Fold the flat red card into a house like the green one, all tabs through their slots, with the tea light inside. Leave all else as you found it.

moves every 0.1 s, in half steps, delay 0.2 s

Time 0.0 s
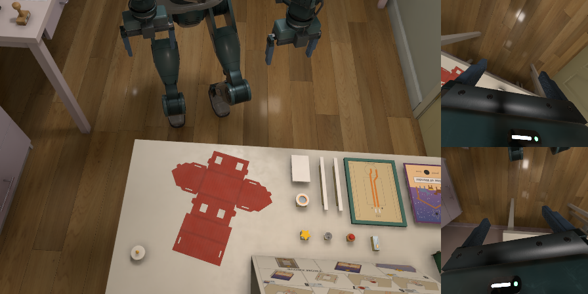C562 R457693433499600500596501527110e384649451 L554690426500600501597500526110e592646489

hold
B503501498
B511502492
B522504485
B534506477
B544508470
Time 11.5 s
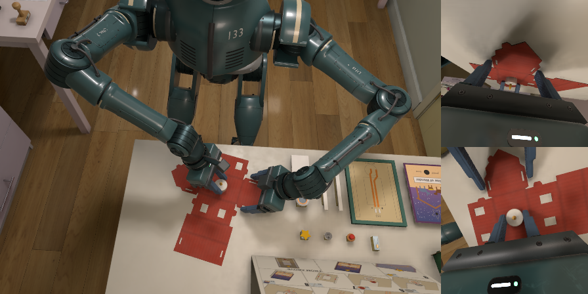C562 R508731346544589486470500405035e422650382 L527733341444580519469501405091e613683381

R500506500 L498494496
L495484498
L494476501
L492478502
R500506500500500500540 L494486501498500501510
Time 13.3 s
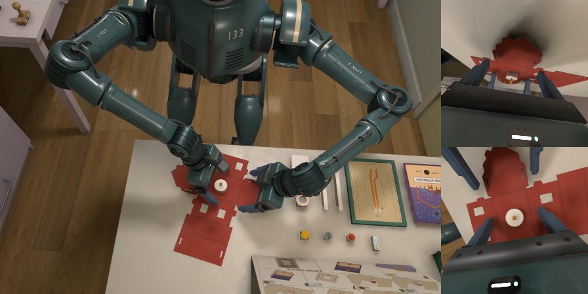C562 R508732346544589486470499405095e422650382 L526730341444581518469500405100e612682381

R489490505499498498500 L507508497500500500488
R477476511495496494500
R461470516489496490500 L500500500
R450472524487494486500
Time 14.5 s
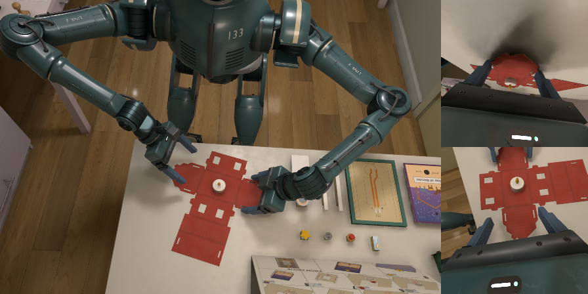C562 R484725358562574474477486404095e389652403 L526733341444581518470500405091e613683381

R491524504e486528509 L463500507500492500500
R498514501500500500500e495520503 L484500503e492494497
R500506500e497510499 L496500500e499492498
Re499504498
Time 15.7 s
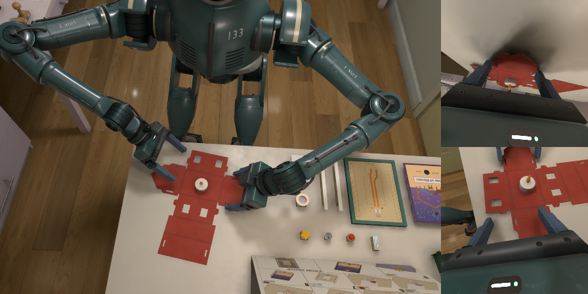C562 R478731361567569473479483404095e380665410 L515733343444581518477505403091e607682376

R525498492
R525500492502500499500 L500500500497500499500
R514502493510500497500 L501506502486500502500
R506504495516500497500 L501510502480500505500
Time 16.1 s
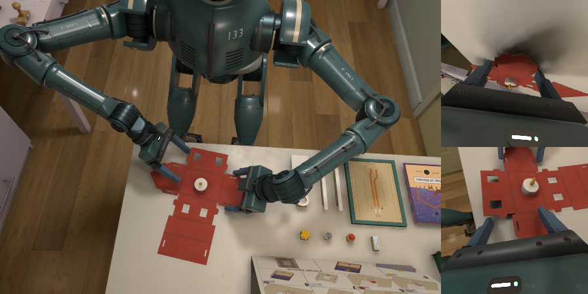C562 R482731360567570473479483404095e382664407 L515731342446580527477517404091e604682373

R503504496518500496500 L501510502478500506500
R499502489522502494500 L499508503482500504500
R496496482526502494500 L498504501
R496486473524500495500 L498502501498500501500
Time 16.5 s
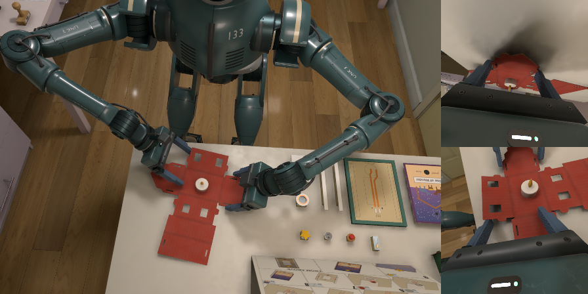C562 R484731359568571482479495402095e384666404 L516733343443581515477502403091e607683376

R496480469516500497500
R495480462504500498500
R496482460490500503500e507490492
R496488460486502502500e511486490
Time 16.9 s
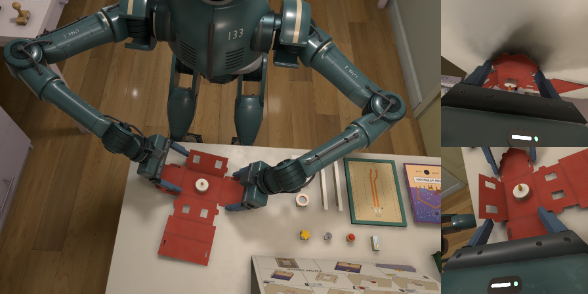C562 R483728353571570492479510403095e385670402 L515733342443581513478500403091e609683377

R496494460486502502500
R492500466
R493502477496500500500
R485500487
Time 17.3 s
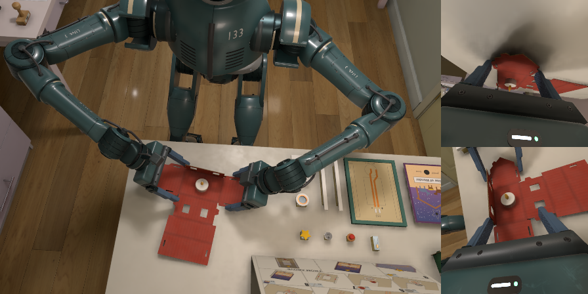C562 R482726345569571486479501402095e387669400 L515733343443581513478500403091e609683377

R472496498
R469494500501502502515
R475496494504502500500
R481496489506500499500
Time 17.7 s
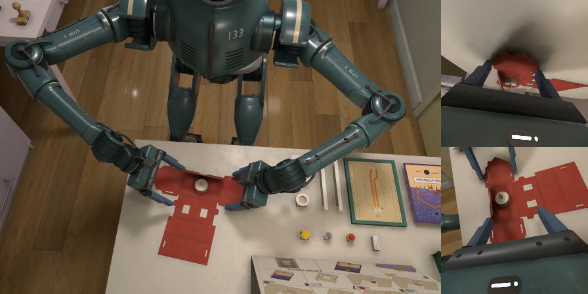C562 R477726343569570485479500402095e386670401 L515733343443581513477500403091e608683377

R484498485505500497500
R486502485505500497500 L500498500496500500500
R489510486506500499500 L501494502488500503500
R492516484506500499500 L501490502480500505500e519488515
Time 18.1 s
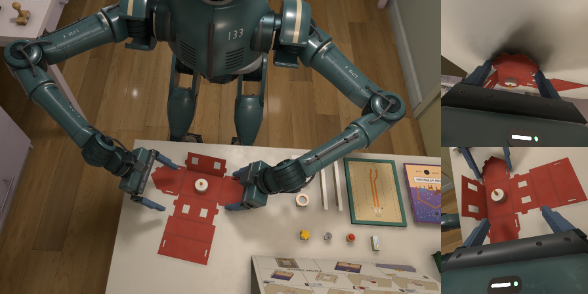C562 R473725340570570487478504402110e385671402 L515733343443581513477500403091e608683377

R496524482508500498500 L503488501476500505500
R498524483508500498500 L500490500480500505500
R499518489
R499508494 L500498500498500501500
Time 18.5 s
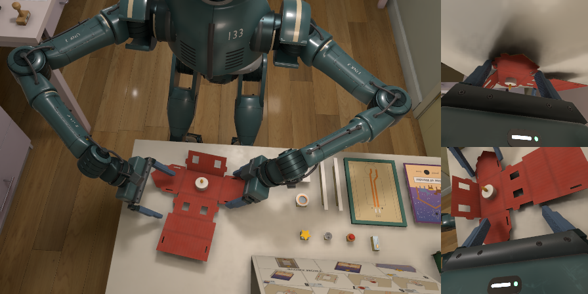C562 R472729337571570491478510403110e386674400 L515731343440580502477485404091e612681380

hold
hold
hold
R508500498
R516500497
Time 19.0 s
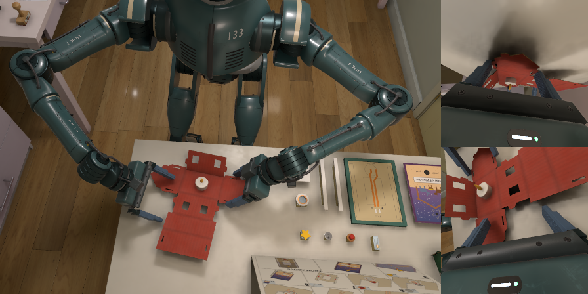C562 R472731335571570492478511403110e388676398 L515731343439580500477483404091e613681381

R521502497496498502500 L500504500506500499500
R518502500492498502500 L500508500513500496500
R512504507487500502500 L499510498520500495500
R509504514484500503500 L497510499522500496500
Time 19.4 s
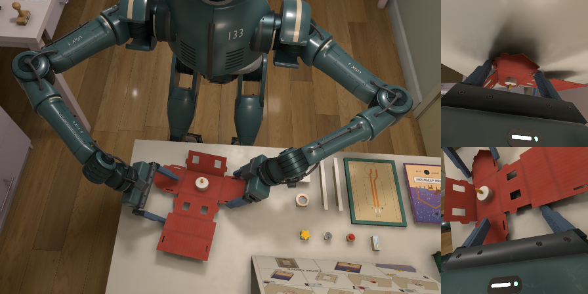C562 R475731335570571491479509403110e389676397 L516731343440580502477486404091e613682381

R510500522482492504500 L497506499516500497500
R512494530482484504500 L497504499508500498500
R510494535482476504500e490492511
R508496539485470505500
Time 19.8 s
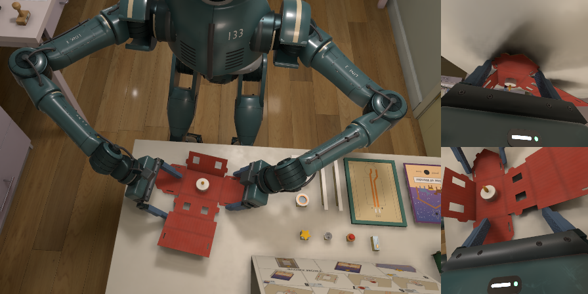C562 R477731338569571484482496402110e387674398 L516733343443581513477500403091e609682378

R507498541492466506500
R507500541500466504500
R513502536509482500500
R519504531516504497500
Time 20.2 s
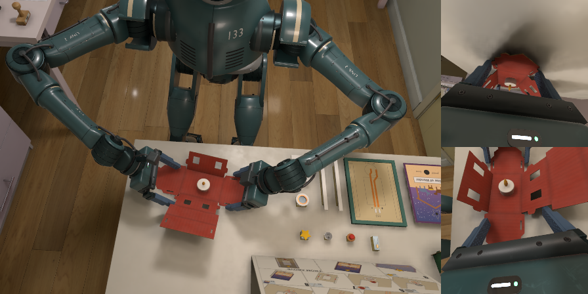C562 R478730346569572492502487401110e386673400 L516733343443581514477500403091e609682377

R521504521513520496500
R522502509510530497500
R525504501507532497500
R527506496505528493500
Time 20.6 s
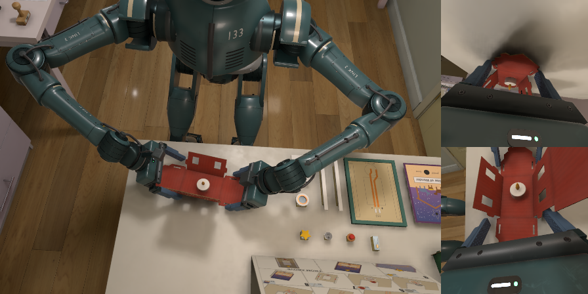C562 R481730351570571494496496400110e386673400 L515733343443581514477500403091e608682377

R527508491503516488500
R523508489499506485467
R514510487497500490500
R504508489
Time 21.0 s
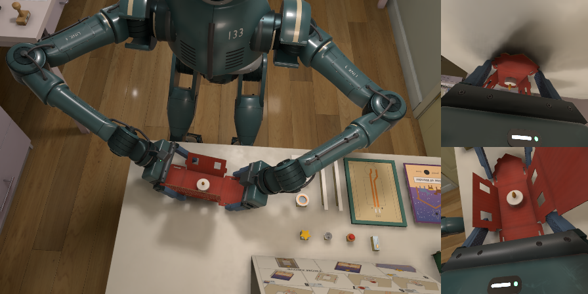C562 R487732350573567484479500402110e387671399 L515733343443581514477500403091e608682377

hold
R499502498
hold
R499502498500500500497
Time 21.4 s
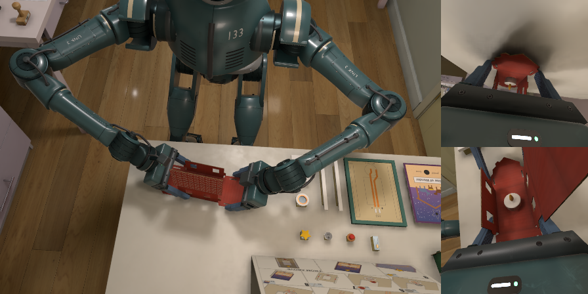C562 R488733348575564484479500402077e387675398 L515733343443581513477500403091e608682377

hold
L500500500500500500496
L498498501499500494509
R500504500 L498496501497500488500
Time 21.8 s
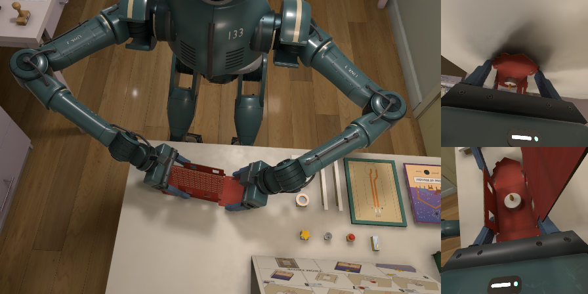C562 R488733348575564484479500402077e387675398 L515733343443581513477500403091e608682377

R500506500 L496492502496500482500
L496488502495500480500
R500508500500502500500 L490482503498502492500
L486476502502502508500
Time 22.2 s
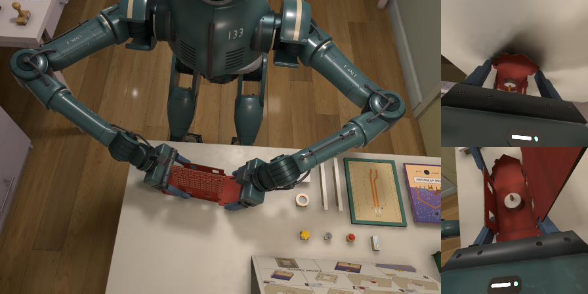C562 R488733348575564484480500402077e387675398 L515732343452587511478500403091e606680375

R500508500 L482476504503502516509
L481478507503502516500
L477482507502500514500
L477488507503500512500
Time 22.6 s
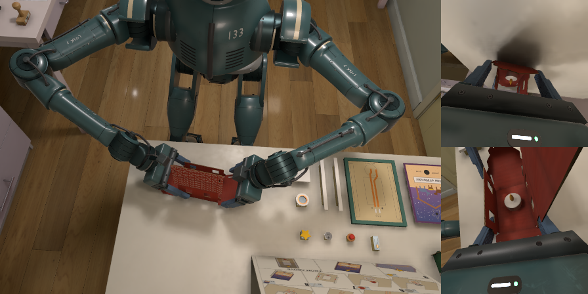C562 R488733348575564484479500402077e387675399 L512728343449585512477500403092e605678374

L478492506
L480496505502500504500e492494493
Re505488496 L481500507
L483502506
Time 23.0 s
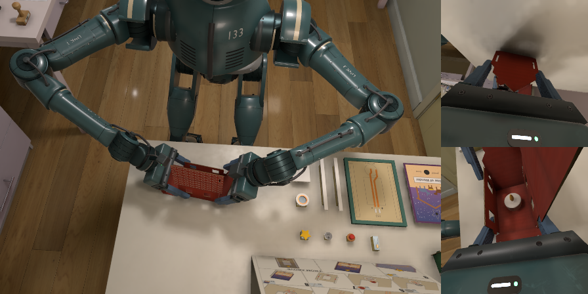C562 R488733348576564484479500402077e387676399 L508725344443581513477500403092e605680374

L486502502500500500497
L491502500
hold
hold
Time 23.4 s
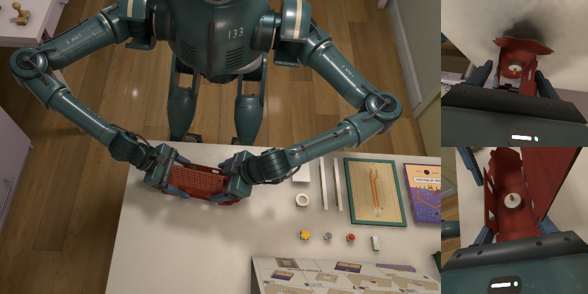C562 R488733348575564484479500402077e387674398 L505725346443581514477500403088e603678373

hold
R500500500500500500500 L500500500
hold
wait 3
L500502500500500500514
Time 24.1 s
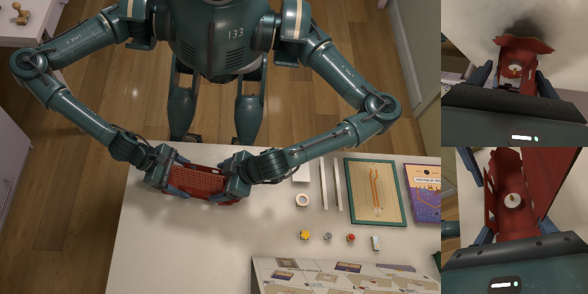C562 R488733348575564484479500402077e387674398 L504725346443581513477500403088e602678372

L502502499
hold
hold
R500500500500500500506 L504500498
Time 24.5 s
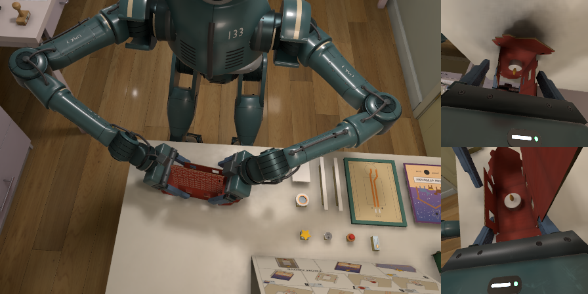C562 R488733348575564484479500402077e387674398 L505725345443581513477500403102e602678372

R500500500501500502500 L515504495502500504500
L527510491502500508500
L533514491503500510500
L533518491503500510500
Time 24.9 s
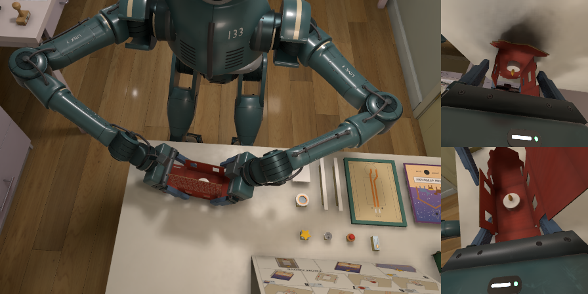C562 R488733348575564484479500402083e387674398 L507726345441580514477500403102e603679373

L530520492503500510500
L523520493502500508500
L513514496502500504500
R500500500500500500493 L506506499501500502486
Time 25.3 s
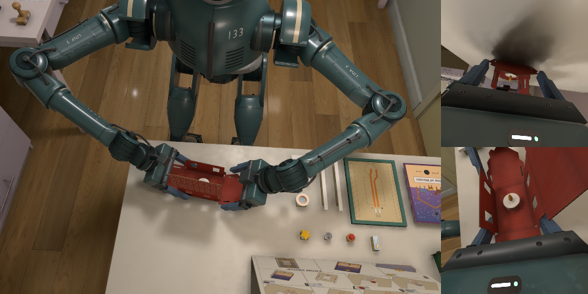C562 R488733348575564484479500402083e388674398 L513730343436575515477500403102e609683378

R500502500 L502500499500500500500
L500500500
hold
hold
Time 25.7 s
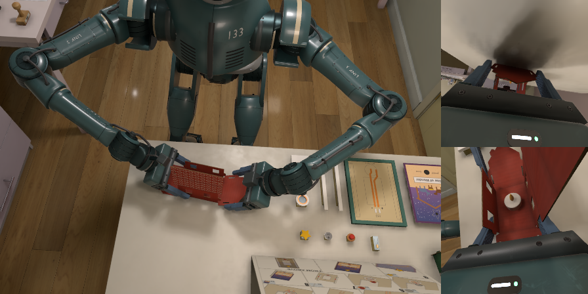C562 R488733348575564484479500402077e388674398 L515731343435574516477500403091e610685379

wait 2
L500500500498500496509
L498498501498500492500
L496496502498500486500
L493492503498500486500
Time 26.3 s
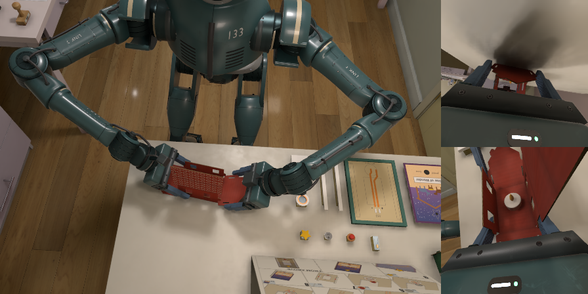C562 R488733348575564484479500402077e388674398 L515731343436575516477500403091e610684379

L487488504498500492500
R502502499 L480484505
L476484505e489486490
L475486508
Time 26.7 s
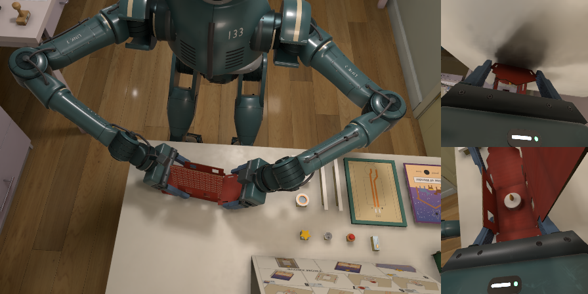C562 R488733348575564484479500402077e387674398 L513729343443581514477501403092e607681376

L477490507500502500509
L478494506
L480496505
L483498506
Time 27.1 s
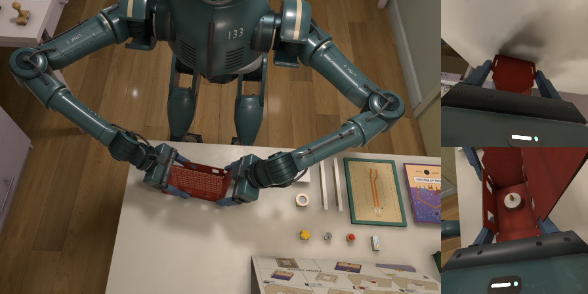C562 R488733348575564484479500402077e388674398 L509727344443581513478501402092e605679374

L487500504
L487500504
hold
hold
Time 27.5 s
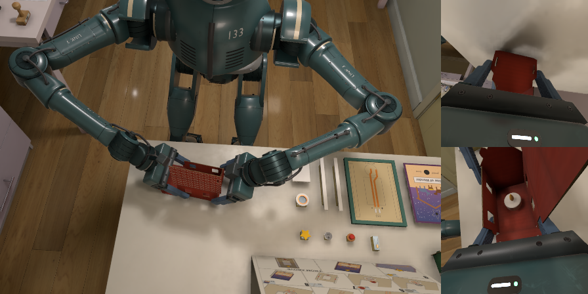C562 R487733349575564484479500402077e387674399 L506726345444582514477501403092e603678373

hold
R505502497498500501525 L493502503499500503506
R505500497
R505498497
R500494500500500500500
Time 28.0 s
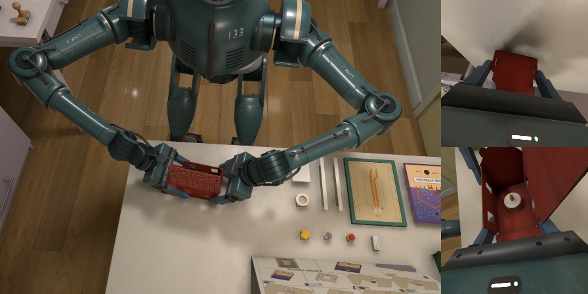C562 R487733348575565484479500402080e387674398 L505726345443581513477500403091e602678372

R486492502501500506500
R471492505502500514500
R457496507505500524500
R448500512507500528500
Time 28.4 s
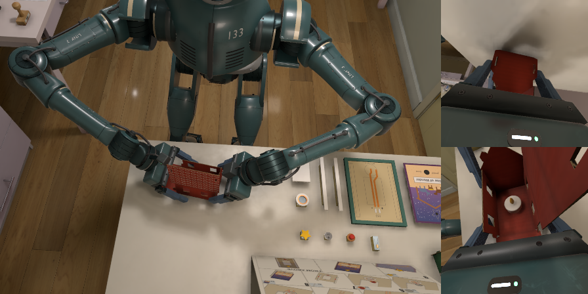C562 R487732349573566484479500402102e387672399 L504726345443581513477500403091e602679372

R456506510505500524500
R470512506503500516500
R484516503503500510500
R494512501
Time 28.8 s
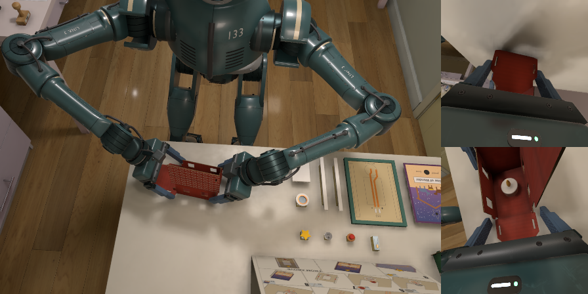C562 R477732351561578487479500402102e386665401 L505726345443581513477500403091e602679372

R500508500
R500508500500500500500
hold
R500508500
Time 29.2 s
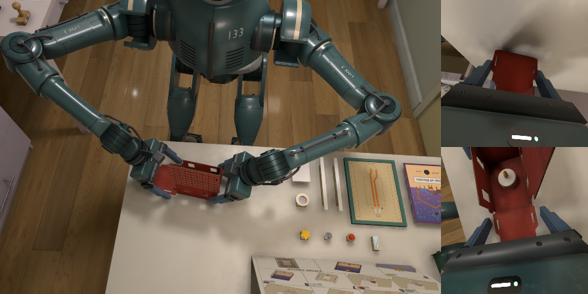C562 R475733351557581488479500402102e387664401 L505726345443581513477500403091e602679372

hold
R495508503
R491508504500500500486
hold
hold
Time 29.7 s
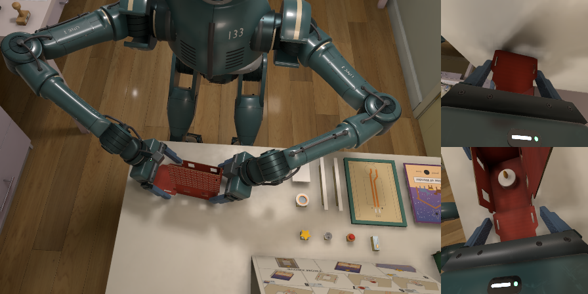C562 R475733351558580488479500402102e386665401 L505726345443581513477500403091e602679372

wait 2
R496504502
R498500501
R502490499e505484497
R508480498e507478497
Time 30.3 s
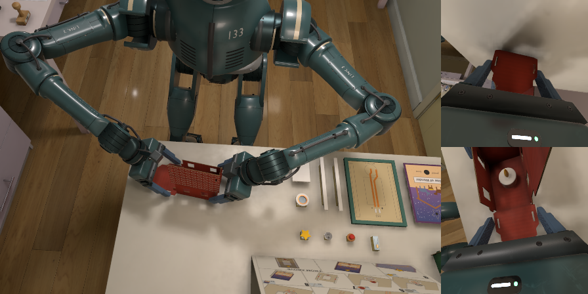C562 R474733351558580488479500402091e386665402 L504726345443581513477500403091e602679372

R513478498e510486493
R513486498500498500510e506494495
R510492497e503498496
Re501502497
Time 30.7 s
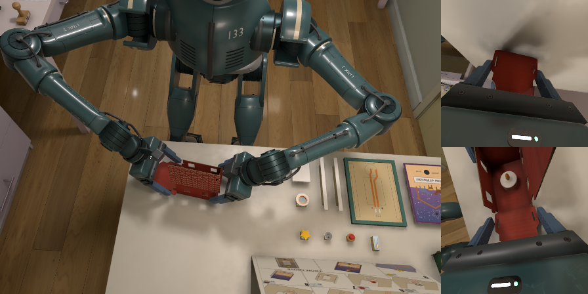C562 R475731351557581488479500402091e387662401 L505726345443581513477500403091e602679372

hold
R498502501
R487508502
R478516504
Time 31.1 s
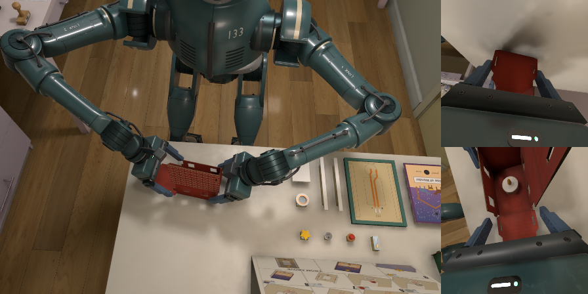C562 R477730351558581488480500402101e387662401 L505726345443581513477500403091e602678372

R472518507
R474518506
R484512503
hold
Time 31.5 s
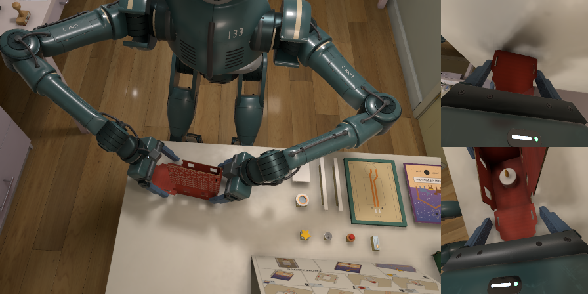C562 R473732352558581488480500402101e385664403 L505726345443581513477500403091e602678372

hold
R498500501501502502489
hold
R500500500500500500500
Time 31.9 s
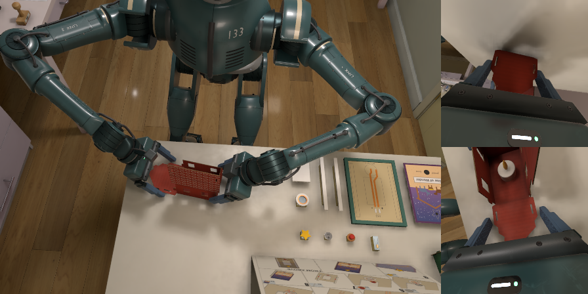C562 R471733352558581488480500402101e384665404 L505726345443581513477500403091e602678372

hold
hold
R502498499503500505500
R502496499503500510500
R504490498502500514500
